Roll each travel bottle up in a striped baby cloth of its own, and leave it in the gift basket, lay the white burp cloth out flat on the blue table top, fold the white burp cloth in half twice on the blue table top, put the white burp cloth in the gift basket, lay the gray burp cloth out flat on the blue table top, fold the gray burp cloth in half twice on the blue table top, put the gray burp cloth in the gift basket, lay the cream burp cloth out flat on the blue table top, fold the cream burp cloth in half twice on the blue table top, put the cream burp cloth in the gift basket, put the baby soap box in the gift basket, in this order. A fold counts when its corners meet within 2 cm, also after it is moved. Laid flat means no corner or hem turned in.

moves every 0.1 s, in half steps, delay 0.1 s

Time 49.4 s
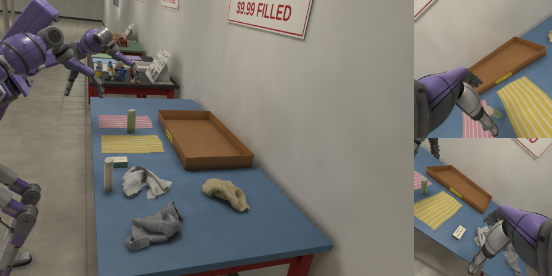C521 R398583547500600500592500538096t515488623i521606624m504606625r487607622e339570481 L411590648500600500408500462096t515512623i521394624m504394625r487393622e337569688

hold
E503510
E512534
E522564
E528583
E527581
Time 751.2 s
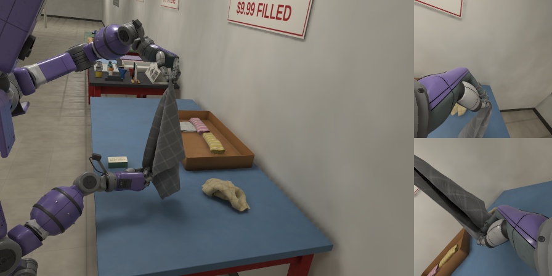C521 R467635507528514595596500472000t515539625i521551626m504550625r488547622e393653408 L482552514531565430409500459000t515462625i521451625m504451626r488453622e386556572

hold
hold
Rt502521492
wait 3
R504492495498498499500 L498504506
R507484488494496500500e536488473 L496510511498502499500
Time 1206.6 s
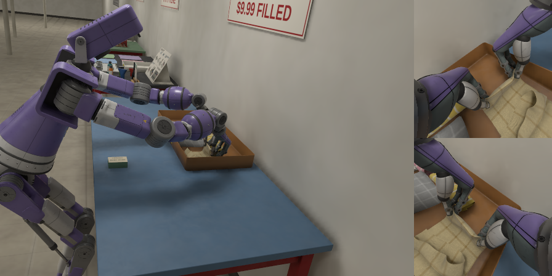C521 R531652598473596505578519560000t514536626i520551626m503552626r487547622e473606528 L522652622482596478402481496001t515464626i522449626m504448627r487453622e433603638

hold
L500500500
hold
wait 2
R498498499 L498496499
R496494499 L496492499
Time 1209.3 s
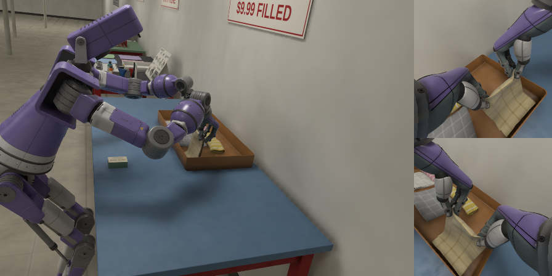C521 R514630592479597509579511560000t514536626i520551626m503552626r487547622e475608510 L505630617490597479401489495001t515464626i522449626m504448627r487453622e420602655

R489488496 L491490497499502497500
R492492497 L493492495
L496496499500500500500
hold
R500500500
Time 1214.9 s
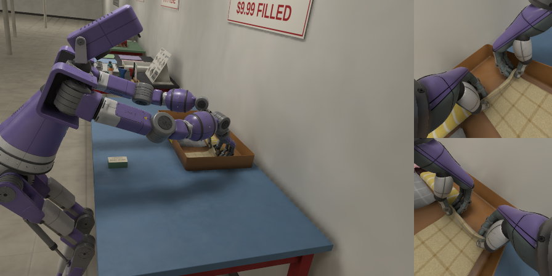C521 R537654600478597507579514560010t515535624i521560625m504559625r487559622e473603533 L529654624488597481401487496009t515464624i521440625m504441625r487441622e436601633

R502500501501500498500i500501500 L502500501501500498500
R502500501501500496500t500496500i500504500m500504500r500504500 L502500501499500496500t500504500i500497500m500496500r500496500
R502500501503500497500 L502500501499500496500t500503500
R504498501504500495500 L504498501500500494500
R508498501505500491500 L508496503502500490500
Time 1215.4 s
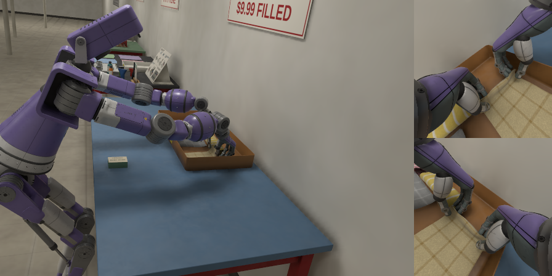C521 R538654600480598509579511560017t515531624i521563625m504563625r487563622e473604531 L529654624490598481401489496016t515469624i521438625m504437625r487437622e435603634

R512496502507500488500 L511496506502500488500
R511496504509500488500 L511498506501500485500
R513496505509500488500r500501500 L513498505501500485500i500499500r500499500e489504513
R513498505509500488500 L513498505501500485500e492504510
R513496505509500488500 L513494505501500485500
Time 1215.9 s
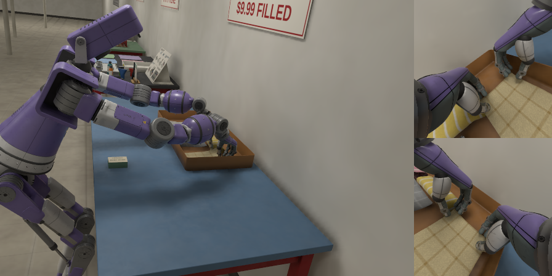C521 R541653601490598515580499561018t515531624i521563625m504563625r487564622e473608528 L533654626502598482400501496018t515469625i521437625m504437625r487436622e433604637

R511498504507500488500 L511498504501500485500
R512494502506500489500t500498500i500501500m500502500r500501500 L511492506502500488500t500502500i500499500m500498500r500499500
R508484503 L507484505
R506472502t500498500i500502500m500502500r500502500 L506474502t500502500i500498500m500498500r500498500
R504468501 L504468501
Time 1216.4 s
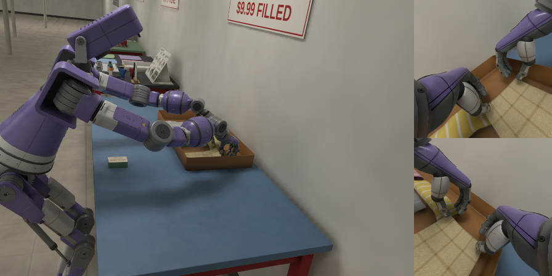C521 R544651603498598520579490560021t515529624i521564625m504565625r487565622e473608526 L535651627511598483401510496021t515471625i521435625m504435625r487435622e432605638

R502474501 L502474501
L502486501
R500496500 L500496500
hold
hold
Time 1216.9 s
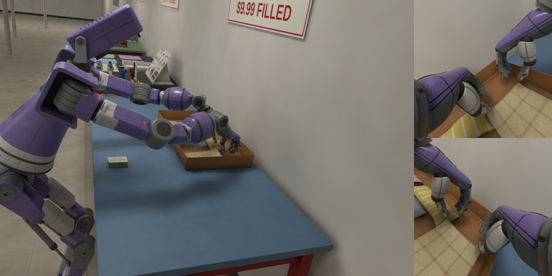C521 R545647603498598520579490560022t515528624i521565625m504566625r487566622e473607526 L536646627511598483401510496022t515472625i521434625m504434625r487434622e432603639

hold
R492496497 L492496497
R485492494499500504500e504500482 L485492494499500504500
R474486490496500505500e507498475 L473486492500500506500
R466480489495500509500e503500474 L464480489499500508500
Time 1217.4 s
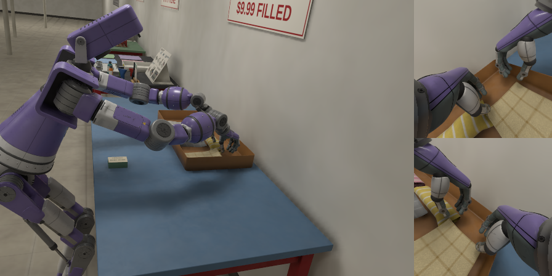C521 R541645601496598519579492560022t515528624i521565625m504566625r487566622e474607523 L533645626509598483400508496022t515472625i521434625m504434625r487434622e430604642

R456476486494500511500 L455478488498500512500
R450474484494500511500 L450476486497500514500
R449472483494500511500 L449470483497500514500
R449472481495500513500 L449472483497500514500
R447472481494500515500 L447470483497500514500e481488527
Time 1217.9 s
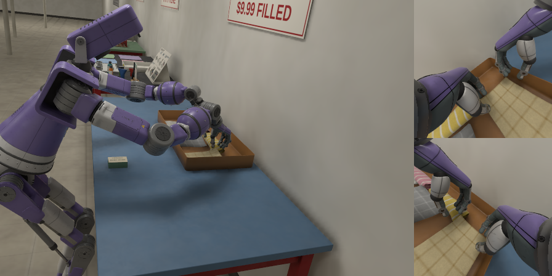C521 R529638597487598514580502560022t515528624i521565625m504566625r487566622e475608515 L520638622498598481400497495022t515472625i521434625m504434625r487434622e425603649

R447472483493500512500 L447472483497500514500e482486525
R452474485494500511500 L452474485498500512500
R460478487494498511500 L460480487497502509500
R472486490495498509500 L471486492497502508500
R481488493496500505500 L479490492497500508500
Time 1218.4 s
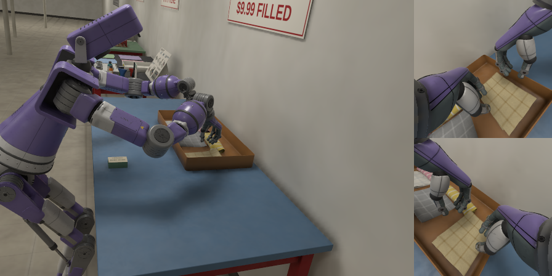C521 R517632593478597509579512560022t515528624i521565625m504566625r487566622e475608511 L508632618489597479401488496022t515472625i521434625m504434625r487434622e421601654

R489494496 L489492496
hold
hold
hold
R501500504503498499500 L499500504
R501500509508498496500 L497498509
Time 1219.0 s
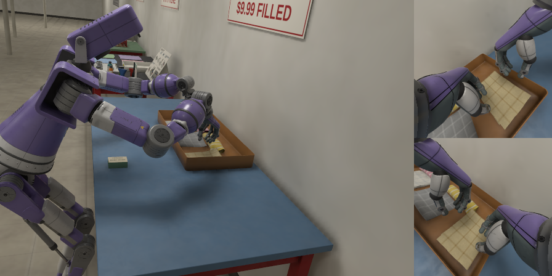C521 R515631593477597508579513560022t515528624i521565625m504566625r487566622e475608511 L506631618487597478401486496022t515472625i521434625m504434625r487434622e421601654

R502502513511498493500 L492498516
R502504518514498490500 L491496520
R503506522517498487500 L489496524
R504508525519498483500 L487494529
R503510527519498483500 L486496531
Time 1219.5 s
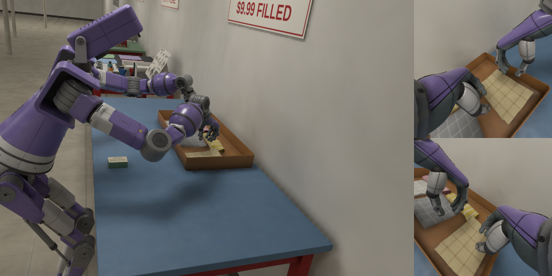C521 R516632598487597521578497563022t515528624i521565625m504566625r487566622e473613509 L504630624487597478401486496022t515472625i521434625m504434625r487434622e417600657

R503512527521496484500 L486496531
R503516527521496484500 L485494531
R503520527520498486500 L485494531
R504522531520498486500 L484494532
R505526532521496484500 L483494534
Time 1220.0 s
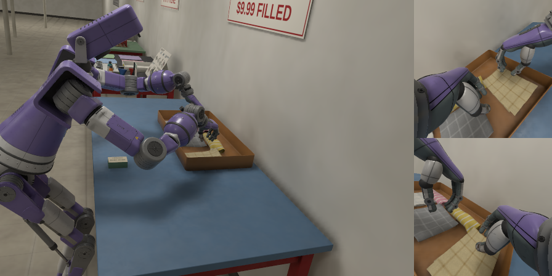C521 R518637606499592538574475562022t515528624i521565625m504566625r487566622e468620508 L500629632487597478401486496022t515472625i521434625m504434625r487434622e412600661

R505532534519496483500 L482494536
R505540534517498487500 L482496538
R505542534514498490500e484520515 L482498536
R505546534511498493500 L483498534
R506546530506500496500 L485498529
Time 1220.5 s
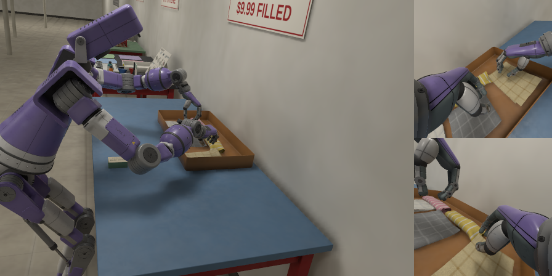C521 R520646616507586551569459559022t515528624i521565625m504566625r487566622e463627512 L495628641487597478401486496022t515472625i521434625m504434625r487434622e407599665

R506548525 L487500525
R504544518 L491500518
R502540513 L493500512
R501532509 L495500509
R502522505 L496500505
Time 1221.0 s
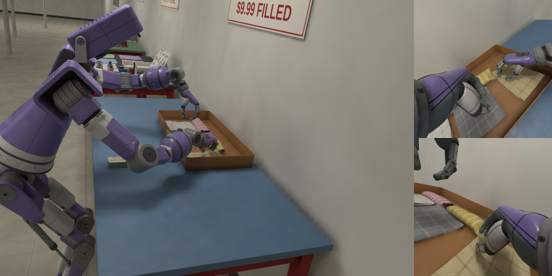C521 R520657621508585552569458559022t515528624i521565625m504566625r487566622e461629517 L492628646487597478401486496022t515472625i521434625m504434625r487434622e404599667

hold
hold
R500500500
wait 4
R500502500
R500504500
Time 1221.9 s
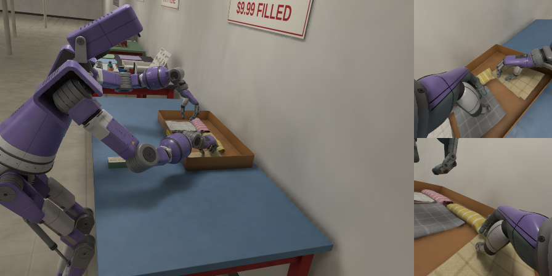C521 R521658621508585552569458559022t515528624i521565625m504566625r487566622e461629518 L492628646487597478401486496022t515472625i521434625m504434625r487434622e404599667

R500504500
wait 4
Rt501499500
hold
hold
R502500501
R504500501
R503500503
